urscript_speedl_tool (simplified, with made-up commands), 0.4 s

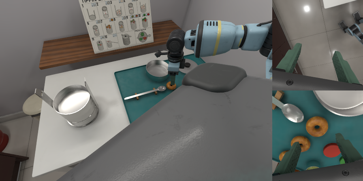R 202 480 435, 19 98 -6, 31 0 95, 69. L -431 251 -79, 0 100 0, 99 0 -15, 62. Base. Head -39 54. Camera 569, 0 81 59, 100 0 0

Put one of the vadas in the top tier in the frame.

right: speedl(in_tool([-0.002, 0.003, 0.021, 0.02, 0.00, 0.03]), a=5)
right: rq_move(94)
left: speedl(in_tool([0.000, 0.000, 0.000, 0.00, 0.00, 0.00]), a=5)
left: rq_move(110)
set_base([0.000, 0.000, 0.000])
set_head([0.00, 0.00])
